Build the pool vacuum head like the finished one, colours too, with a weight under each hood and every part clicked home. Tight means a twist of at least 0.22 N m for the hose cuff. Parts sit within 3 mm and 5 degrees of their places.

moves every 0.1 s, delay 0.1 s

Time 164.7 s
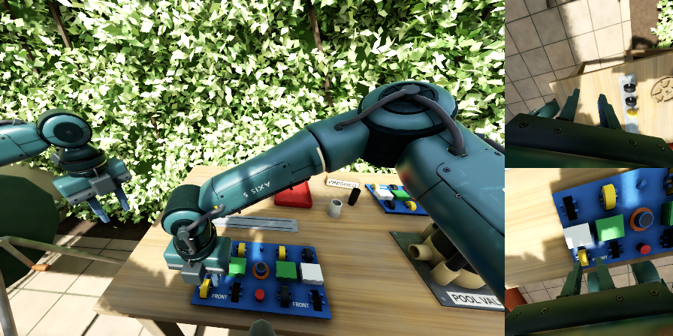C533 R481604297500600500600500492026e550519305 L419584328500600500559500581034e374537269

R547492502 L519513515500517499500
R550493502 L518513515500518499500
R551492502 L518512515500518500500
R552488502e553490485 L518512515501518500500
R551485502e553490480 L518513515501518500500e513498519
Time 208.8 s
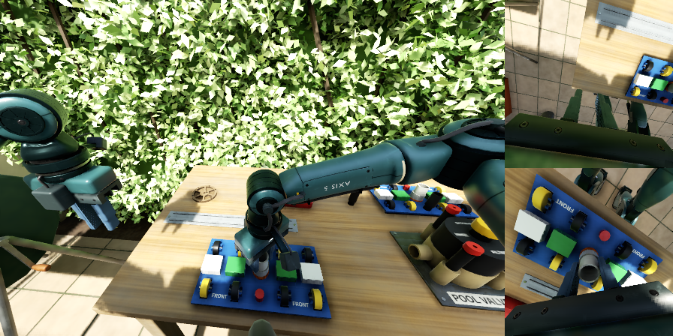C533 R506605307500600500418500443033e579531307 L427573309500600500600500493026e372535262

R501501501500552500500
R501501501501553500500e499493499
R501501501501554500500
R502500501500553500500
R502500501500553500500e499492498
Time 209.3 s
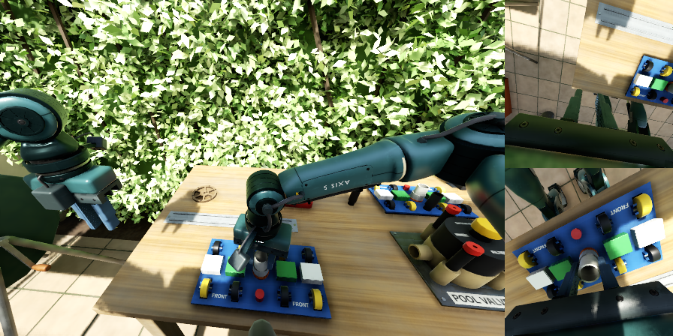C533 R506605307500600500407500537033e579529307 L427573309500600500600500493026e372535262

R502500501500553500500
R502500501500553500500
R502500501500553500500
R502500500500550500500
R503500500501538500500e499492498
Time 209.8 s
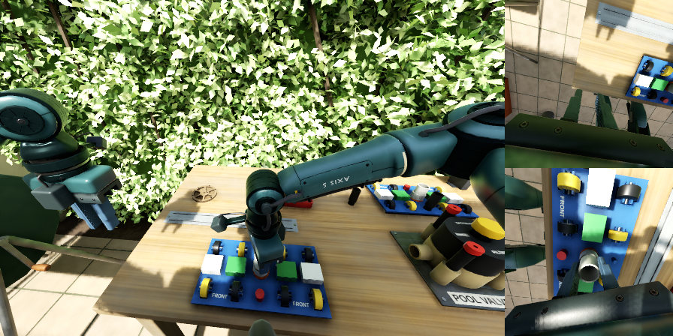C533 R506605307500600499481501598033e578526306 L427573309500600500600500493026e372535262

R503500500501525500500
R502500500500519500500
R502500500500518500500
R502500499500517500500
R502500499500519500500
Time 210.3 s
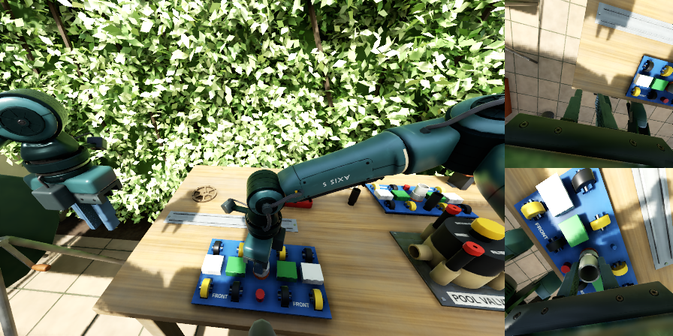C533 R506606308500600500532500595033e577524305 L427573309500600500600500493026e372535262

R502500499500532500500
R502500499500545500500e496490497
R501500499500551500500
R501500499500553500500
R501500498500553500500
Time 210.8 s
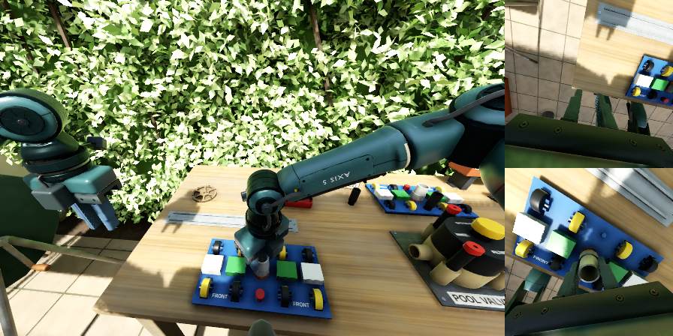C533 R506605308500600500584500554033e576520304 L427573309500600500600500493026e372535262

R501500498500552500500
R500500498500552501500e494487496
R500500498500553501500
R500500498500553501500
R499500498500552501500
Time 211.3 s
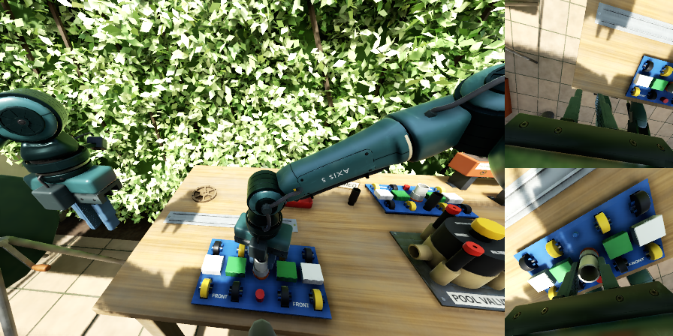C533 R507606308500600500591500458033e573515303 L427573309500600500600500493026e372535262

R499500498500553501500
R499500499500549501500
R499500499500531501500
hold
hold
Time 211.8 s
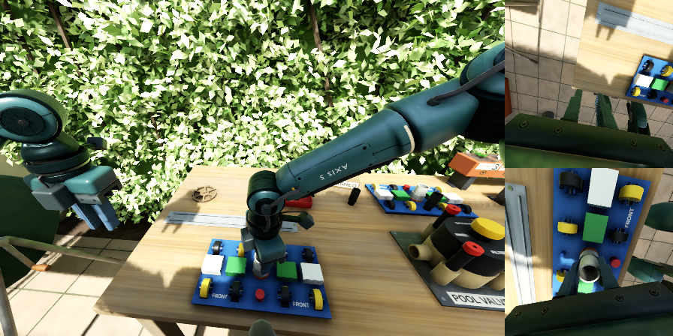C533 R507606308500600500528500404033e570510301 L427573309500600500600500493026e372535262

hold
R498500499500500500510
R498500499500500500508
hold
hold
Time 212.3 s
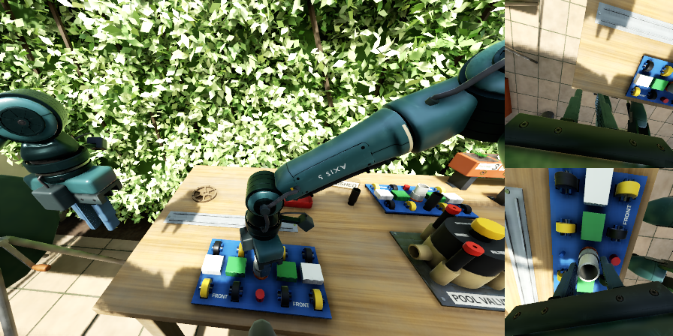C533 R506606307500600500526500404041e569510301 L427573309500600500600500493026e372535262

R500500500500495500500
R499500500500488500500
R499500500500476500500
R499500500500461500500e505507503
R500500500500451500500
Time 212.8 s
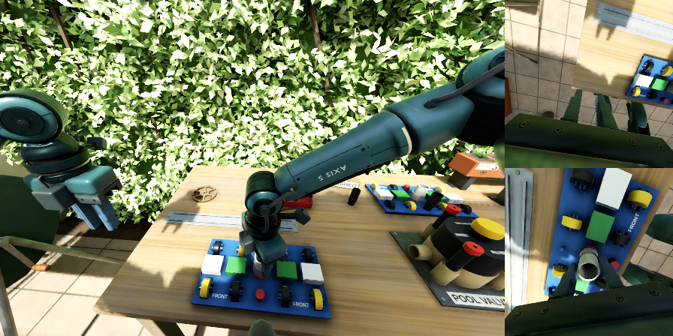C533 R506606307500600500552500415041e570511302 L427573309500600500600500493026e372535262

R500500500500450500500
R500500500500449500500
R500500500500448500500
R501500500500448500500
R500500500500448500500e504507502
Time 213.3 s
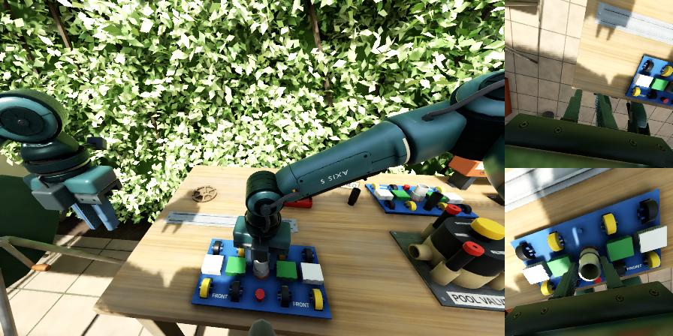C533 R506606307500600499600500494041e573517304 L427573309500600500600500493026e372535262

R500501499500449500500
R500500500501449500500
R500500500501448500500
R500500500500448500500
R500500500500449499500
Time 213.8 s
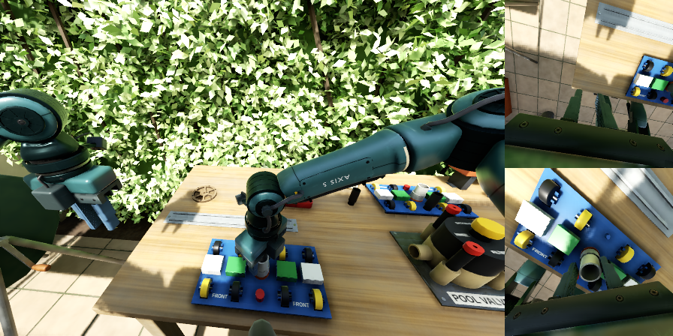C533 R506606307500600500553500585041e576523305 L427573309500600500600500493026e372535262

R500500500500449499500e501504501
R500500500500449500500
R500500500500449500500
R500500500500449500500
R500500500500448499500
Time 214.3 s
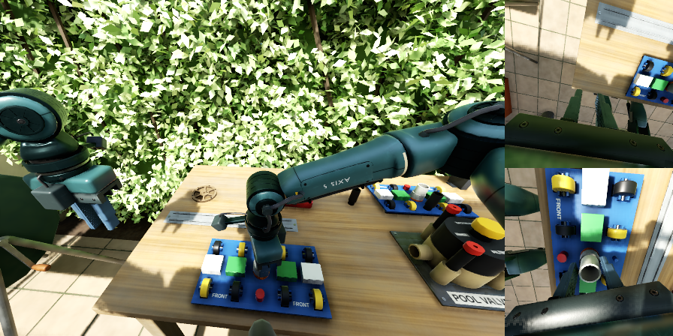C533 R506606307500600500460500591041e578527306 L427573309500600500600500493026e372535262

R500500500500449499500e501504501
R500500500500448500500
R500500501500448500500
R500501500500449500500
R500501500500449499500e501503501
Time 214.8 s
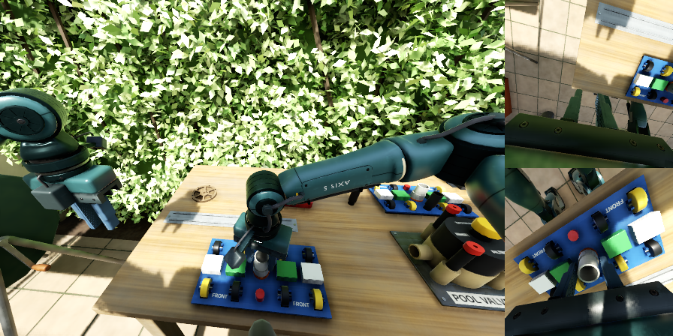C533 R506606307500600500404500527041e579529307 L427573309500600500600500493026e372535262

R500500500500449499500
R500499500500448500500
R500500500500449500500
R500501500500449499500e500503501
R500500500500448499500
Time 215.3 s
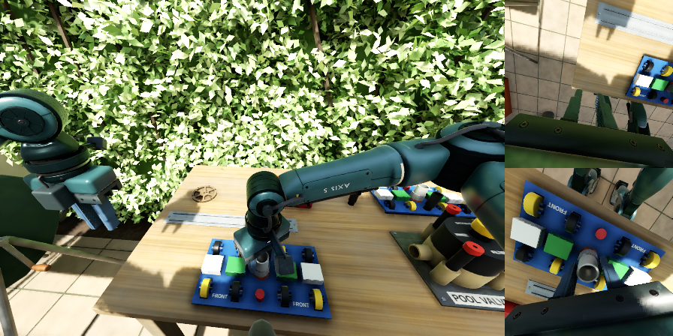C533 R506606307500600500423500436041e579532307 L427573309500600500600500493026e372535262

R500500500500461500500
R500500500500481500500
hold
hold
R500500500500501500489
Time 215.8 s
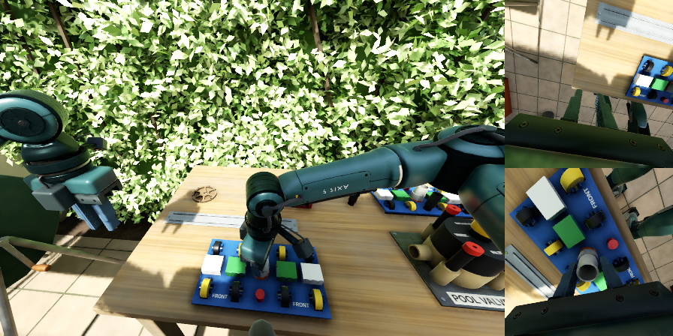C533 R506606307500600500460500408041e580534307 L427573309500600500600500493026e372535262

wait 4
R500500499500500500496
hold
hold
R500500499500522500500
R500500499500544500500e500494499
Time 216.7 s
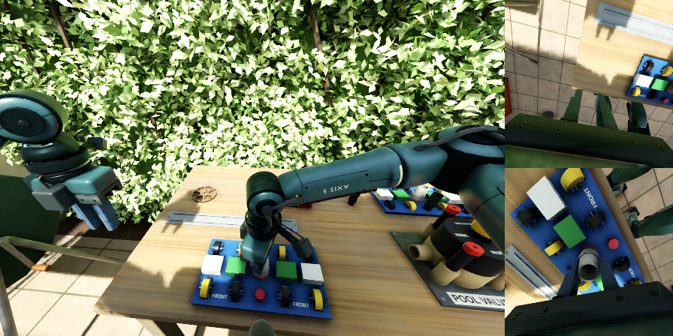C533 R506606307500600500459500409033e580534307 L427573309500600500600500493026e372535262

R500500498500552501500
R499500498500554501500
R499500498500553501500
R499500498500553501500e498493499
R499500498500553501500
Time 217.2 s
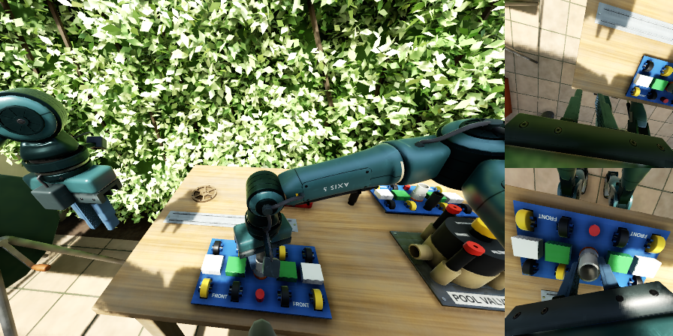C533 R506606308500600500403500476033e579531307 L427573309500600500600500493026e372535262

R499500498500554501500
R499500498500553501500
R498500498500554501500e498493499
R498500498500553501500
R498500498500553501500
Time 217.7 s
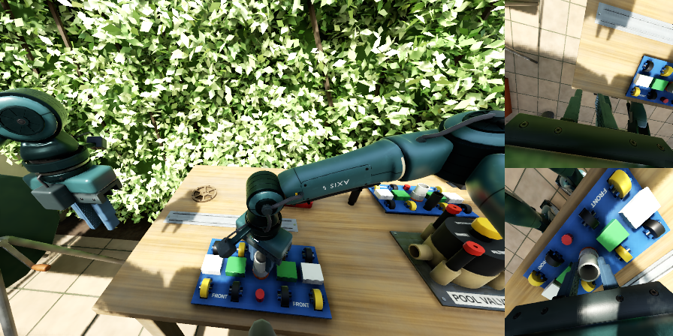C533 R506606307501600500428501569033e578528306 L427573309500600500600500493026e372535262

R498500499500553501500
R498500499501553501500e497490498
R498500499501553501500
R498500499501553501500
R498500499501554501500
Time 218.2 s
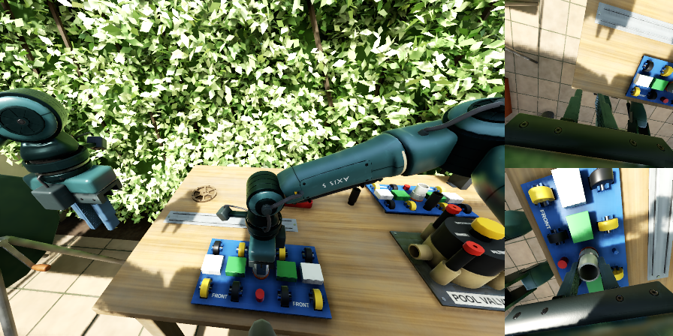C533 R506606307501600499518501598033e577524306 L427573309500600500600500493026e372535262

R498500499501553501500
R498500500501554501500e495490498
R498500500501554501500
R498500500500553501500
R498500500500553500500e494489497
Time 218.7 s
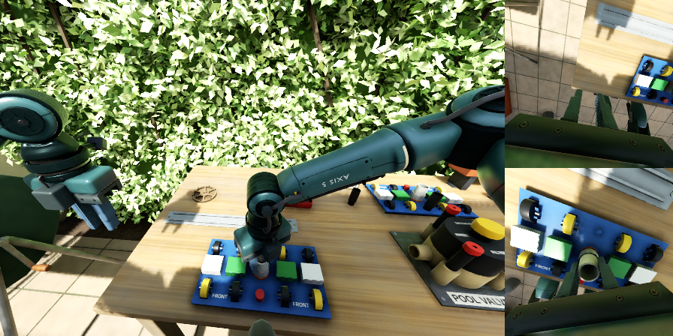C533 R506607307500600500593500538033e575521305 L427573309500600500600500493026e372535262

R498500500500553500500
R498500500500554501500
R498500500500553501500
R498500500500553501500
R499500500500553501500e491484494
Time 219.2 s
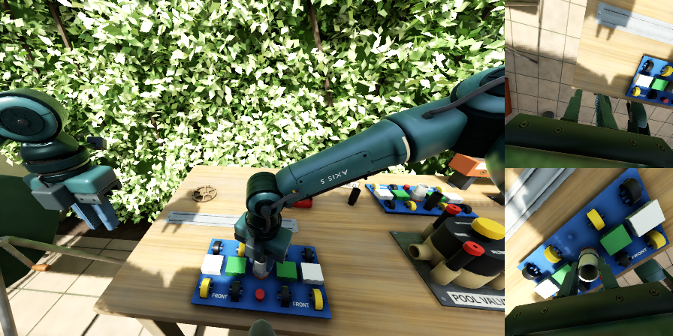C533 R506607307500600499582499443033e572515303 L427573309500600500600500493026e372535262

R499500499500549501500
R499500499501532500500
hold
hold
hold
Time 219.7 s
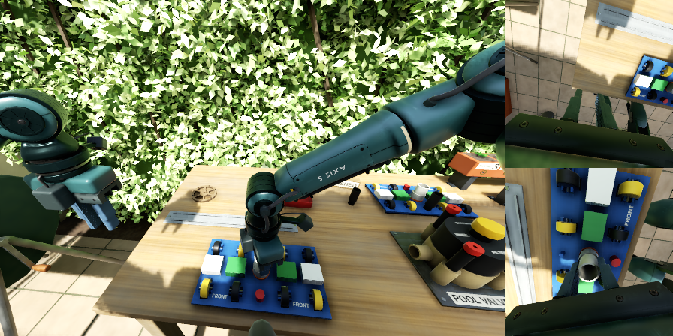C533 R506607307500600500528500404033e569510301 L427573309500600500600500493026e372535262

R500500500500500500500
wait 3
R500500500500500500510
R500500500500500500508
hold
R500500500
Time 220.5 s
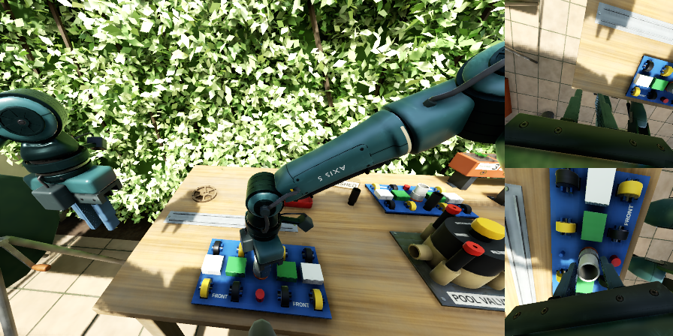C533 R506607307500600499528499404041e569510301 L427573309500600500600500493026e372535262

R500500500500491500500
R499500499500471500500
R499500499500454500500
R500500500500449500500
R500500501501448500500
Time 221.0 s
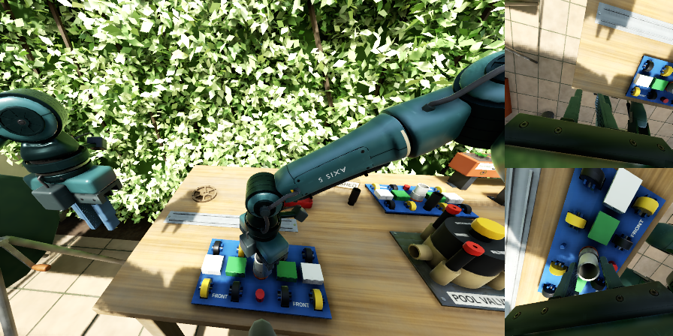C533 R506607307500600499563499422041e571513302 L427573309500600500600500493026e372535262

R500500500500448500500
R500500499500448500500
R500500500500447500500
R500500500500447500500e503506502
R500500501500447500500
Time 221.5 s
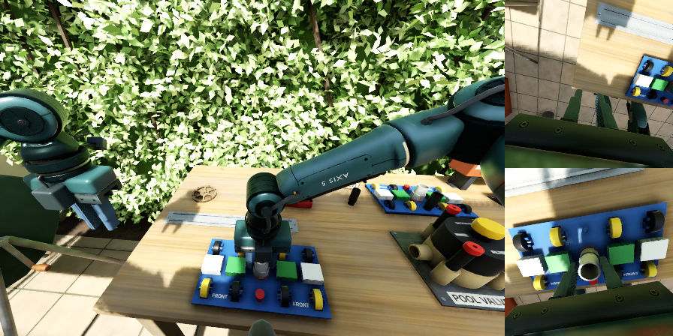C533 R506607307500600500599500510041e574519305 L427573309500600500600500493026e372535262

R500500500501447499500
R500500500500448500500
R500500500500448500500
R501500500500447500500
R500500500500447500500
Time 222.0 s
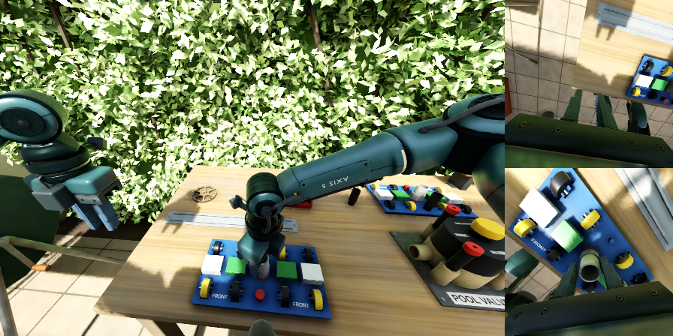C533 R506607307500600500546500589041e576524306 L427573309500600500600500493026e372535262

R500500500500448500500e501503500
R500500500500448499500
R500500500500447499500
R500500500500447500500
R500500500500447500500
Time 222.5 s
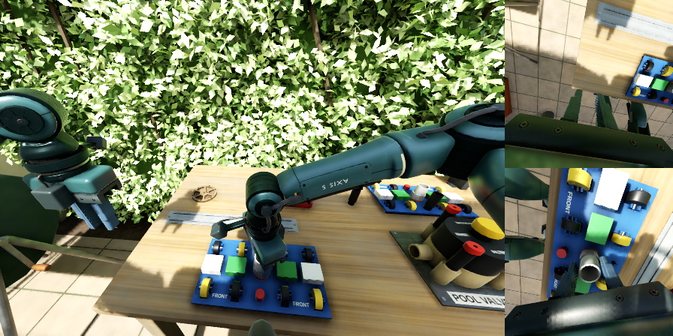C533 R506606307500600500450500587041e577527306 L427573309500600500600500493026e372535262

R500501500500448500500
R500500500500448500500e501504501
R500500500500448500500
R500500500500447499500
R500501500500447499500
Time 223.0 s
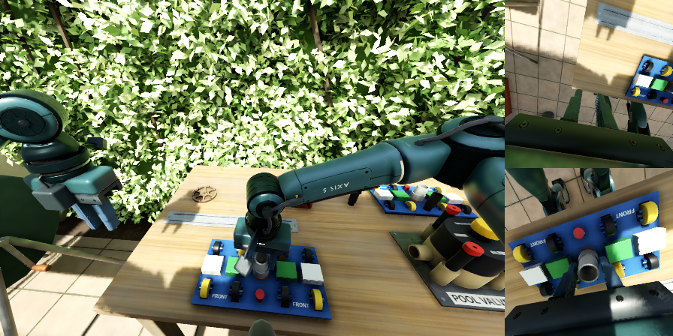C533 R506607307500600500400500506041e579531307 L427573309500600500600500493026e372535262

R500500500500448500500e501503500
R500500500500447500500
R500500500500447500500
R500500500500456500500
R500500500500475500500
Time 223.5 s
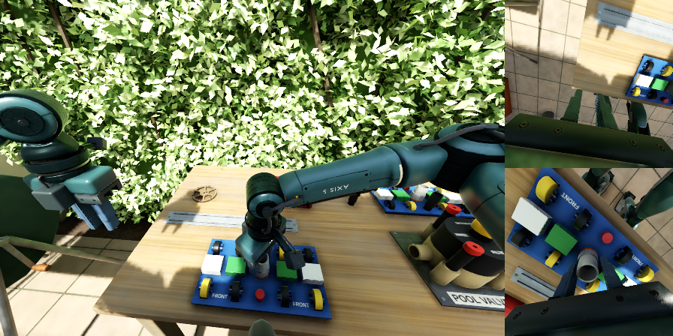C533 R506607307500600500441500419041e579533307 L427573309500600500600500493026e372535262

R500500500
hold
R500500500500501500489
hold
hold
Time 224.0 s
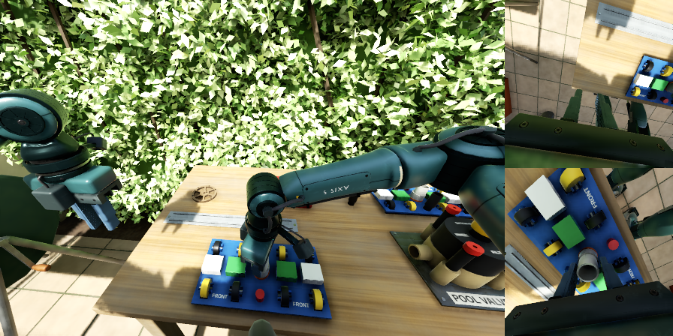C533 R506607307499600500460500408036e580534307 L427573309500600500600500493026e372535262

hold
hold
R500500499500500500496
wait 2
R500500499500522500500e497496500
R499500499500545500500
R499500499500554500500
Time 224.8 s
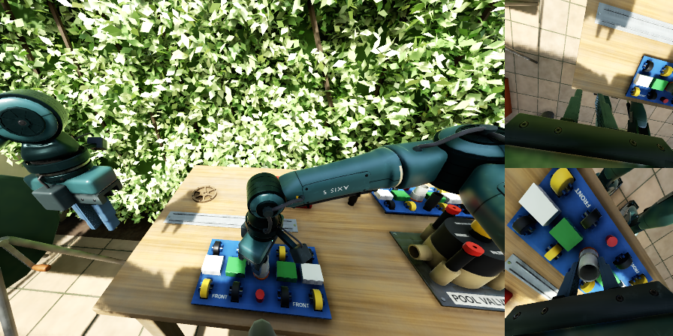C533 R506607307500600500441500420033e580534307 L427573309500600500600500493026e372535262

R499500499500555500500e498493499
R499500499500555500500
R499500499500555501500
R499500498500555501500
R499500498500555501500e498493499
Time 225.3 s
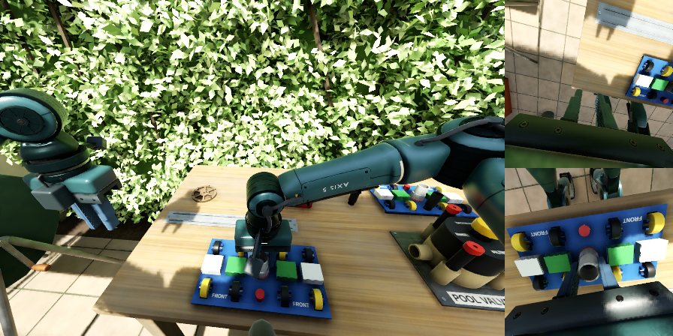C533 R506607307500600500400500509033e579531307 L427573309500600500600500493026e372535262

R499500498500554501500
R499500499500555501500
R498500499500555501500
R498500499500554501500e497493499
R498500499500554501500
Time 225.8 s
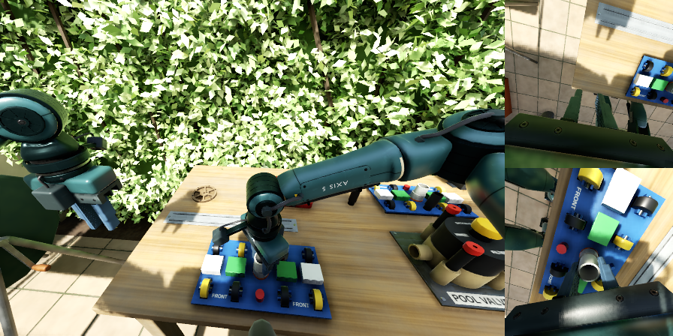C533 R506607307500600500456501590033e578528306 L427573309500600500600500493026e372535262

R498500499500555501500
R498500499501555501500
R498500499501555501500e496490498
R498500499501554501500
R498500499501554501500
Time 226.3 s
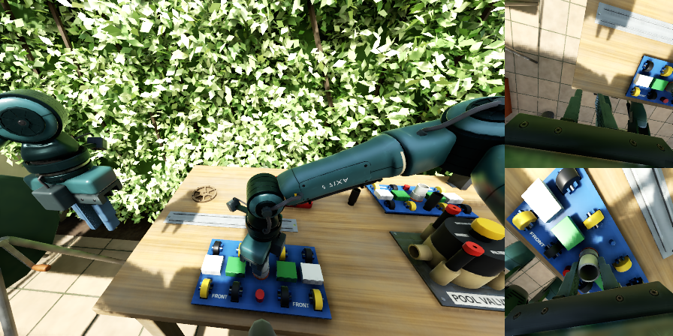C533 R506607307500600500562500579033e576524306 L427573309500600500600500493026e372535262

R498500499500555500500e495490498
R498500499500555500500
R498500499500555500500
R498500499500554501500
R498500499500554501500e494488496
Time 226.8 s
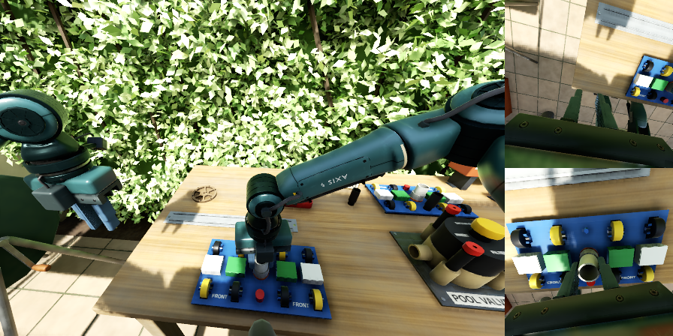C533 R506607307500600500600500498033e574520305 L427573309500600500600500493026e372535262

R498500499500555501500
R498500499500555500500
R498500499500551500500
R499499500500533501500
R500499500500513501506
